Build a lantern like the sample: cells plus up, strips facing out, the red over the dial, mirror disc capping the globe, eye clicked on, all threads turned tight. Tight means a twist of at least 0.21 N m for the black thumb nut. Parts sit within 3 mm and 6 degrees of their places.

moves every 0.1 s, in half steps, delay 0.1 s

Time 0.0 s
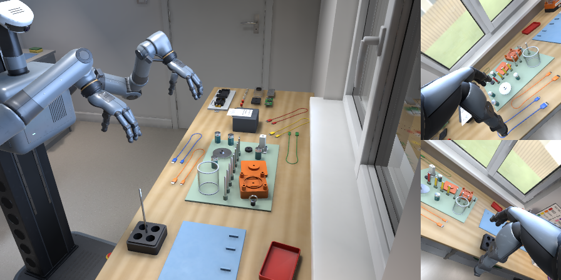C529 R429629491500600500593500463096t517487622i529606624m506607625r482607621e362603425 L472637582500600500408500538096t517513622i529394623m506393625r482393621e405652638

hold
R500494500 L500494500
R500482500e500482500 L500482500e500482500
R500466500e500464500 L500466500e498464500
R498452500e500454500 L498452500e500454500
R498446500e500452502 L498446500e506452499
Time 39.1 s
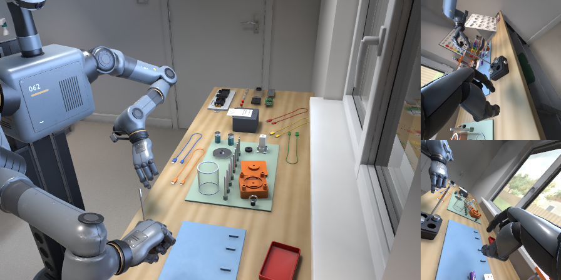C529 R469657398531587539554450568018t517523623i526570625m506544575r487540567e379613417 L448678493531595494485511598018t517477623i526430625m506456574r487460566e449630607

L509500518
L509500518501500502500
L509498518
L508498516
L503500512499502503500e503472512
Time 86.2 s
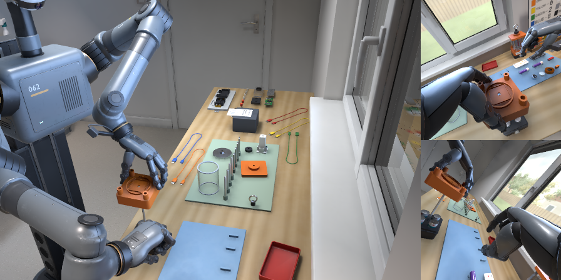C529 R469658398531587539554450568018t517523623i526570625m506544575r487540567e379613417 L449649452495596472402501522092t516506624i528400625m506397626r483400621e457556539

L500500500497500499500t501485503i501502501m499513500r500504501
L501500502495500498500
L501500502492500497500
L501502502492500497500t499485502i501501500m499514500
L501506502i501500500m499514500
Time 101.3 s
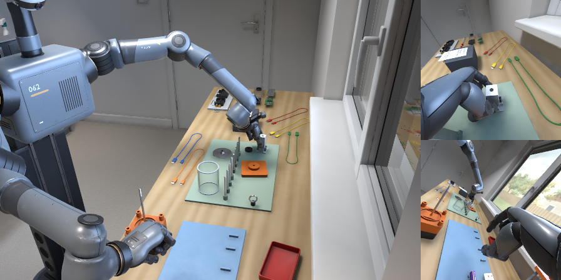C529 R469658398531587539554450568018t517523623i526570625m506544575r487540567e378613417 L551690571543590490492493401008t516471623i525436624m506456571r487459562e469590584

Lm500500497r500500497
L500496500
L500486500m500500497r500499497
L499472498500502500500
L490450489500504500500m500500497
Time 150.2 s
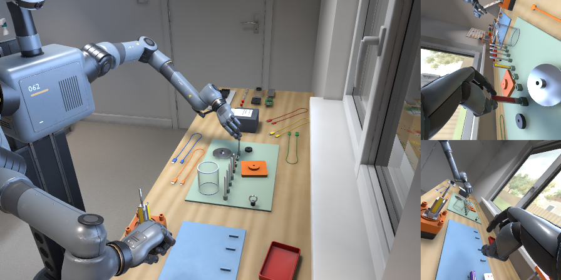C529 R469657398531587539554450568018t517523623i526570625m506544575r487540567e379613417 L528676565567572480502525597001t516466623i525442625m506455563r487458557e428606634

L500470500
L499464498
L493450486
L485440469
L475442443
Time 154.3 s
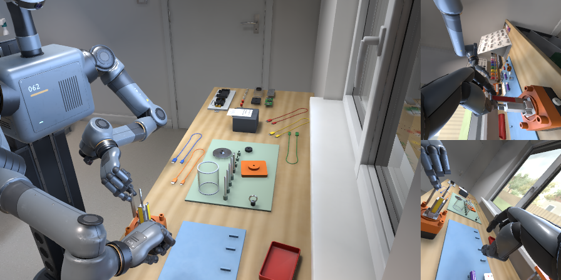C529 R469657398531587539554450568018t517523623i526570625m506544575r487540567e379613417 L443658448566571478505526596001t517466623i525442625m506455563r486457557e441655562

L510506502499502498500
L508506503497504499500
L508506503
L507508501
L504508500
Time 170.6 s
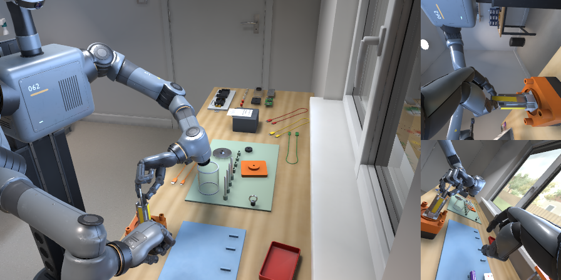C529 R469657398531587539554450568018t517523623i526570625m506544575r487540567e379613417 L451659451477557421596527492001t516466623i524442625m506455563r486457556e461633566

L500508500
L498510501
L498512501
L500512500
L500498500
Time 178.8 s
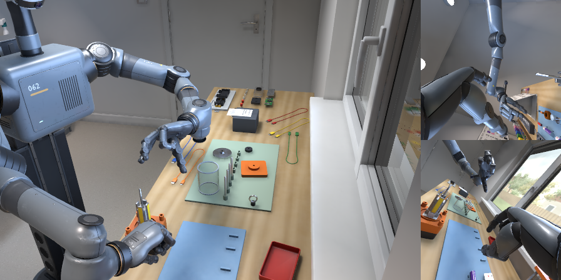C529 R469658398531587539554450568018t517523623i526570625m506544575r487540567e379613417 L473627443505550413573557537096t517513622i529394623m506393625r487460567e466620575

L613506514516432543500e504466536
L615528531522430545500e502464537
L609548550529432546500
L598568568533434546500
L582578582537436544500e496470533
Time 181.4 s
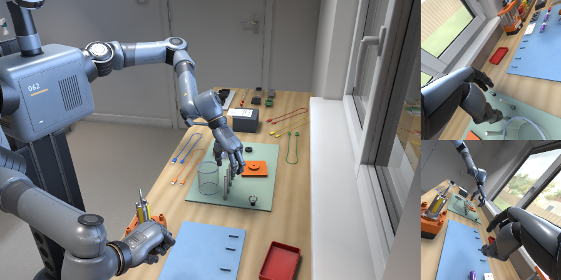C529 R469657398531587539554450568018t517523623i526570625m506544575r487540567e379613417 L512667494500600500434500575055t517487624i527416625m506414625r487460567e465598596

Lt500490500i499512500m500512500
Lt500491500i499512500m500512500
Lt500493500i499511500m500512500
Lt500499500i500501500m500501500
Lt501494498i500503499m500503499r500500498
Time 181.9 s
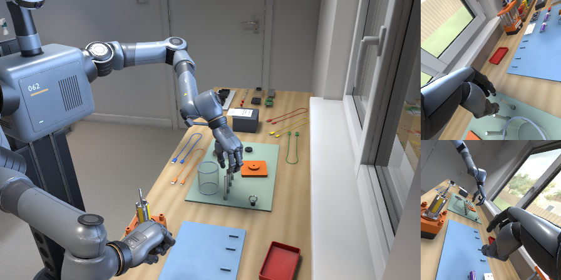C529 R469657398531587539554450568018t517523623i526570625m506544575r487540567e379613417 L512667494500600500434500575022t517472624i525434625m506433625r487460567e465598596

Lt500498500i500502500m500504500r500499500
Lt500497499m500504499r500500499
Lt500495499i500504499m500504499r500500498
Lt500501500i500501500m500501500r500500501
Lt500498500i500502500m500502500r500500501
L496504497t500503501i500498501m500499501r500500502
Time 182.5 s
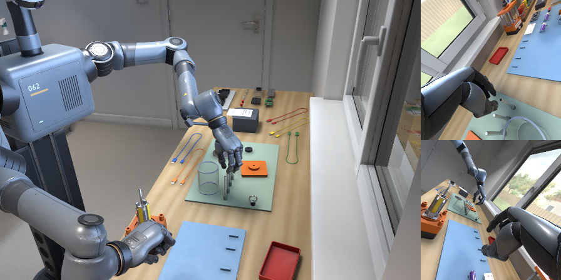C529 R469657398531587539554450568018t517523623i526570625m506544575r487540567e379613417 L512667494500600500434500575014t517468623i525437624m506436624r487460566e465598596

L491514495i500499500m500500501
L488526493i500499500
L488534493
L493534495
L496532497
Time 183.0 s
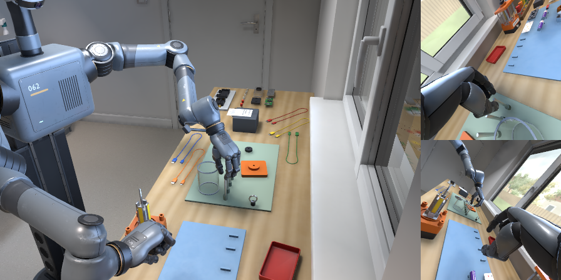C529 R469657398531587539554450568018t517523623i526570625m506544575r487540567e379613417 L510673493500600500434500575017t517469623i525436625m506437625r487460567e465601595

L499522498
hold
L498502501
Lt500498500i500502500m500503500
Lt500495500i500505500m500506500
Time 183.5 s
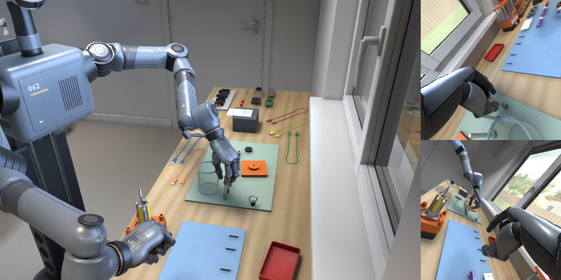C529 R469657398531587539554450568018t517523623i526570625m506544575r487540567e379613417 L510677493500600500434500575017t517469623i525436625m506437625r487460567e465604594

hold
Lt500496500i500505500m500506499
Lt500496500i500505500m500506499
Lt500496500i500505500m500506500
Lt500496500i499506500
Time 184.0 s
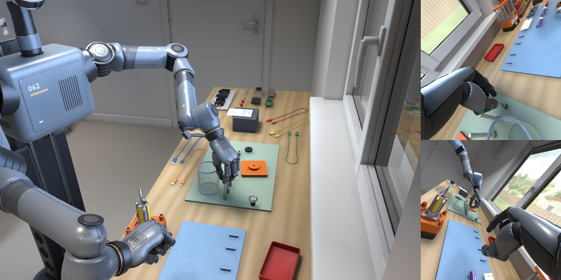C529 R469657398531587539554450568018t517523623i526570625m506544575r487540567e379613417 L510677493500600500434500575003t517463624i524443625m506446624r487460567e465604594

Lt499500500i500503500m500500499
Lt500496499i500502499m500501499r500500499
Lt501494497i500502498m500501498r500500497
Lt501493498i500503499m500503499
Lt500496499r500500497
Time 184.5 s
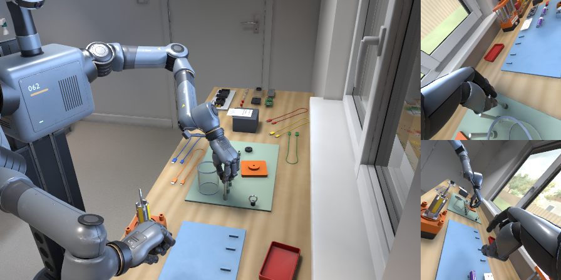C529 R469658398531587539554450568018t517523623i526570625m506544575r487540567e379613417 L510677493501600500434500575000t517461623i524445625m506447624r487460565e465604594

Lm500502500r500500497
hold
Lr500499498
L500498500
L500488500t501495499m500502499
L500476500
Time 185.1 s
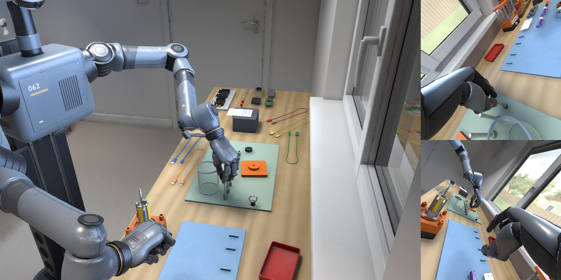C529 R469657398531587539554450568018t517523623i526570625m506544575r487540567e379613417 L510677493500600500434500575000t517462624i524446625m506448624r487459561e465604594

L500462500r500500499
L497454499
L480454485501496502500t500495498
L457460467501492502500
L438466450500490500500e510502475
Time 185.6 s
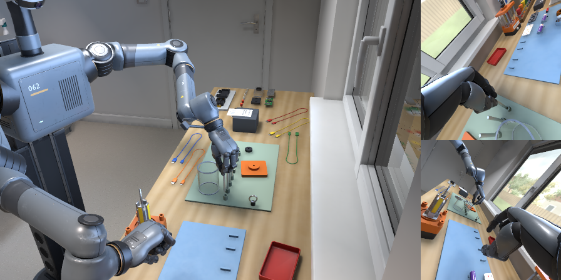C529 R469657398531587539554450568018t517523623i526570625m506544575r487540567e379613417 L508667492500600500433500575000t517461624i524446625m506448624r487459560e465600595

L426470440500490500500e515502462
L423474437500490500500r500500499
L423476437500488500500t501495499
L421478438500488500500
L421480438500488500500
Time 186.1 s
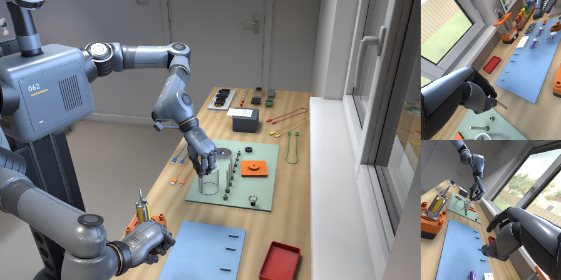C529 R469657398531587539554450568018t517523623i526570625m506544575r487540567e379613417 L487659475500600500425500567000t517461623i524446625m506448624r487459559e470603581

L421480438500488500500e510514420
L421482438500488500500e506510417
L425484441502490499500e502508417
L431488445502492499500e497508421
L449494458500492500500
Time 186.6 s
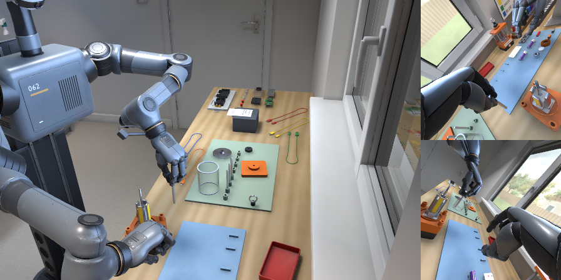C529 R469658398531587539554450568018t517523623i526570625m506544575r487540567e379613417 L468654460500600500419500559000t517461624i524446625m506448624r487459559e471606564

L468500475
L484502490
hold
L500500500
hold
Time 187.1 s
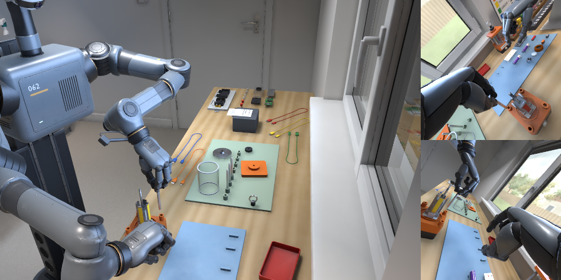C529 R469657398531587539554450568018t517523623i526570625m506544575r487540567e379613417 L460654454500600500417500556000t517461624i524446625m506448624r487459559e470608555

hold
hold
hold
hold
L501500502495498498500
L500500504490498498500
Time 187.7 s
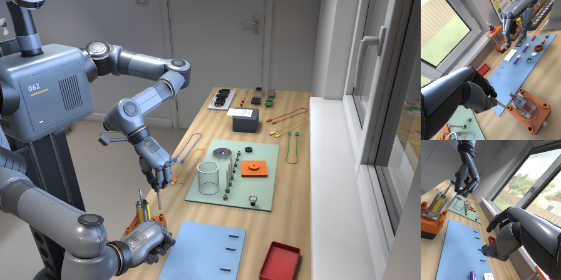C529 R469657398531587539554450568018t517523623i526570625m506544575r487540567e379613417 L460654453500600500417500556000t517461624i524446625m506448624r487459559e470608555

L500504504
L499508503497500499500
L500510500
L499512498
L500512500
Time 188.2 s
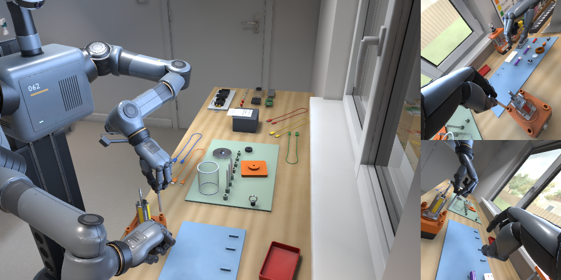C529 R469658398531587539554450568018t517523623i526570625m506544575r487540567e379613417 L460656454501600496417503555000t517461624i524446625m506448624r487459559e470610557

L500510500
L500510500
L500510500
L498512501
L498512501
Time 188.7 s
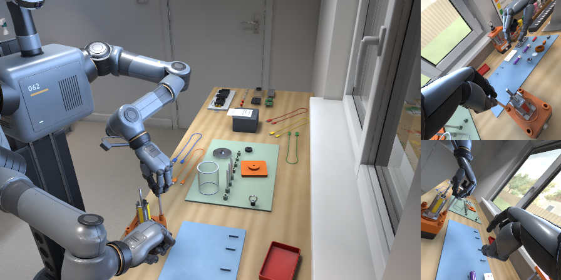C529 R469657398531587539554450568018t517523623i526570625m506544575r487540567e379613417 L461659454501600495417504555000t517461624i524446625m506448624r487459559e470611557

L500512500
L500510500
L500510500
L500510500
L500512500
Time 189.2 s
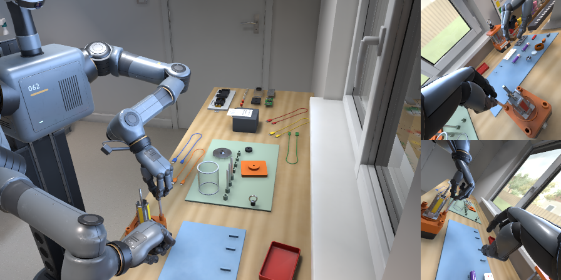C529 R469657398531587539554450568018t517523623i526570625m506544575r487540567e379613417 L460662454501600496417504555000t517461624i524446625m506448624r487459559e469612557

L498512501
L498510501e501498502
L501510502
L501498502
L500496500
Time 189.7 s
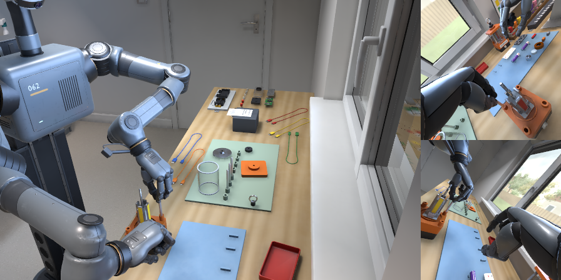C529 R469657398531587539554450568018t517523623i526570625m506544575r487540567e379613417 L460664454502600495417504555000t517461624i524446625m506449624r487459559e469613557

hold
Lt500494498i500504498m500503499
hold
hold
Lt500496498i500503499m500501499
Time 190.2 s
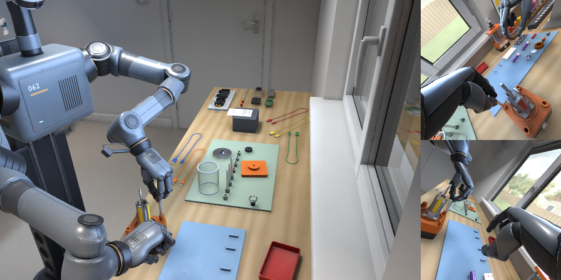C529 R469657398531587539554450568018t517523623i526570625m506544575r487540567e379613417 L460664454501600496417504555000t517460623i524446625m506449624r487459559e469613557

Lt500501499i500499500m500496500r500500503
Lt500507500i501493500m500490500r500501506
Lt500509501i501490501m500489501r500501507
Li501492500m500490501
hold
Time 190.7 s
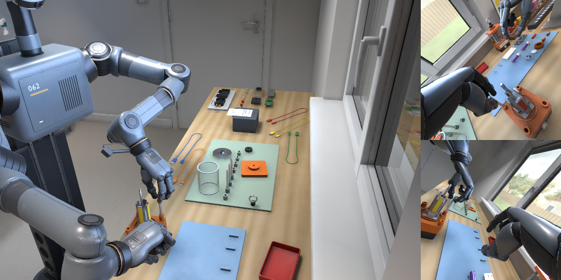C529 R469657398531587539554450568018t517523623i526570625m506544575r487540567e379613417 L460663454501600495417504555012t517467624i525438625m506439624r487460565e469613557

Li500499499m500499500
hold
hold
hold
hold
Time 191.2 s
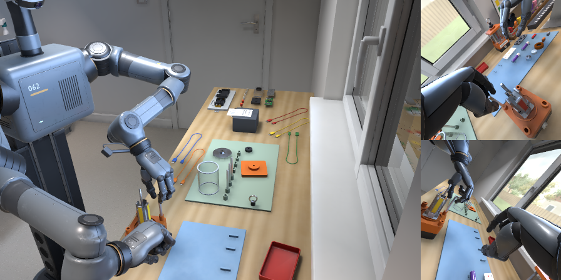C529 R469658398531587539554450568018t517523623i526570625m506544575r487540567e379613417 L460663454501600495417504555017t517470624i525436624m506437625r487460566e469613557

L500486500
L502472504
L512462512500504500500
L525462524500508500500
L546478544501514502500
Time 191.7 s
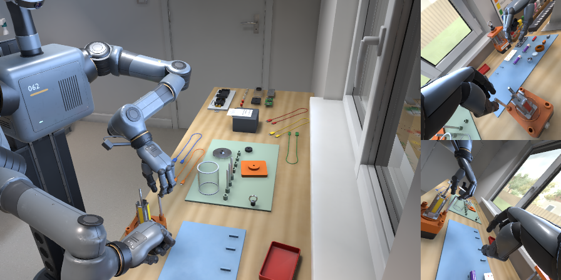C529 R469658398531587539554450567018t517523623i526570625m506544575r487540567e379613417 L463656456501600495418504558017t517470624i525436624m506437625r487460566e470609561

L566498563503518501500
L575510572503520501500
L574514571501522502500
L574516571501522502500
L574516571502522499500
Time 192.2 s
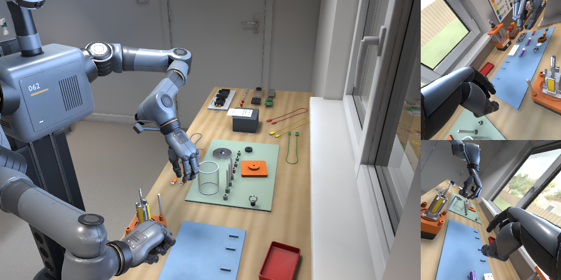C529 R469657398531587539554450568018t517523623i526570625m506544575r487540567e379613417 L480658472500600497429502571017t517470624i525436624m506437625r487460566e470605580

L574518571502522499500e480468565
Re500500500 L573520569503520501500e481464553
L574522571503520501500
L573522569502522499500
L572520565502520499500
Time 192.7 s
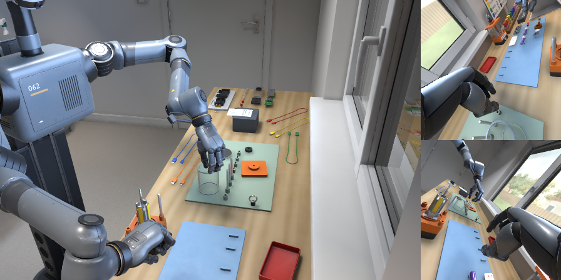C529 R469658398531587539554450568018t517523623i526570625m506544575r487540567e379613417 L500663491500600499445501583017t517470624i525436624m506437625r487460566e465597597

L562522559502518499500
L546518544502514499500
L528514526500508500500
L512506512
hold
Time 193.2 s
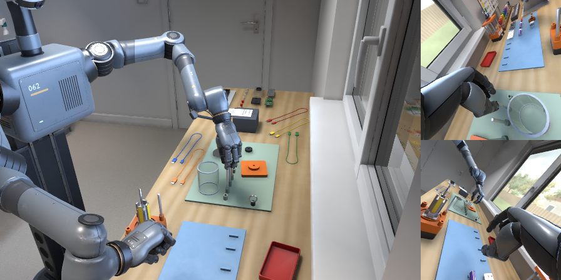C529 R469658398531587539554450568018t517523623i526570625m506544575r487540567e379613417 L513668503500600499456500590017t517470624i525436624m506437625r487460566e462594601

hold
hold
hold
L499510498
L497520499502502499500
L498530501
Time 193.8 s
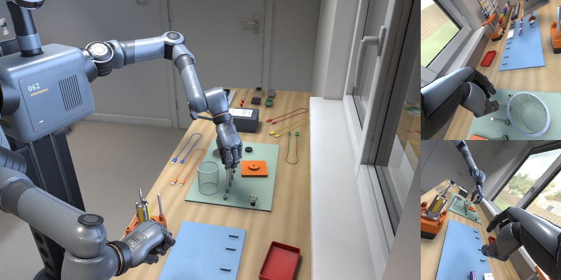C529 R469657398531587539554450568018t517523623i526570625m506544575r487540567e379613417 L512669503500600500456500590017t517470624i525436624m506437625r487460566e462594601

L500532500
L500528500
L500520500
L497512499
hold
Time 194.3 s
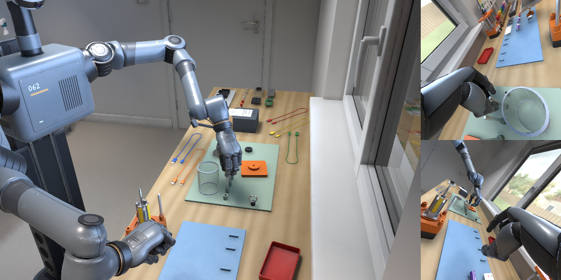C529 R469658398531587539554450568018t517523623i526570625m506544575r487540567e379613417 L512676503500600500456500590017t517470624i525436624m506437625r487460566e463598600

hold
Lt500496499i500501500m500503500
Lt500493499i500504500m500505500
Lt500494500m500505500
Li500504500m500505500
Lt500497500i500504500m500505500
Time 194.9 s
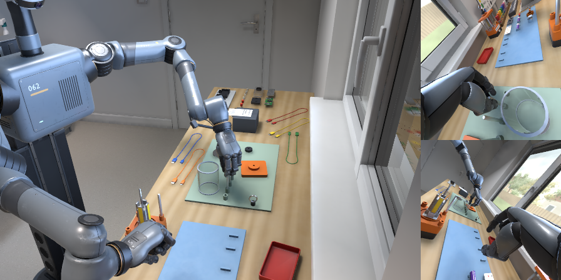C529 R469657398531587539554450568018t517523623i526570625m506544575r487540567e379613417 L512676502500600500456500590007t517464624i525440624m506442625r487460566e463598600

Lt500495500i500504500m500505500
Li500504500m500505500
Lt500501500i500504501m500500499
Li500504500
Lt500495498i500501499m500503498
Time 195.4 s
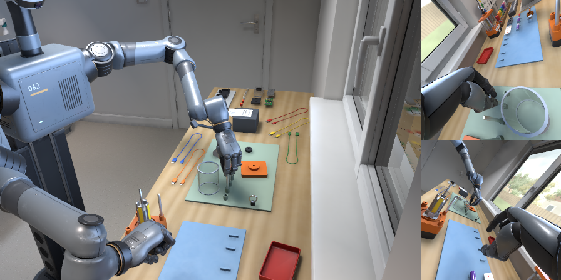C529 R469657398531587539554450568018t517523623i526570625m506544575r487540567e379613417 L512676502500600500456500590001t517463624i524445625m506445624r487460566e463598600

Lt500491498r500500497
Lt500493498
Lt500496499i500501499r500500497
Li500503499m500502500r500500497
Lr500499498
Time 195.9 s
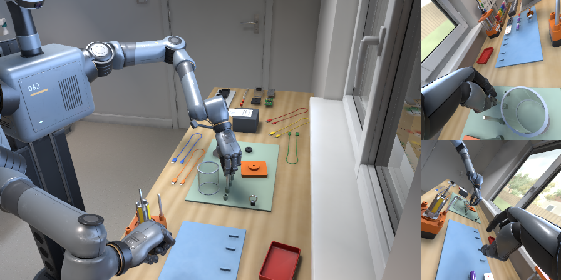C529 R469657398531587539554450568018t517523623i526570625m506544575r487540567e379613417 L512676502500600500456500590000t517460623i524444624m506447624r487460563e463598600

L500498500r500499498
L500486500
L500472500
L498458501
L492452497500504500500
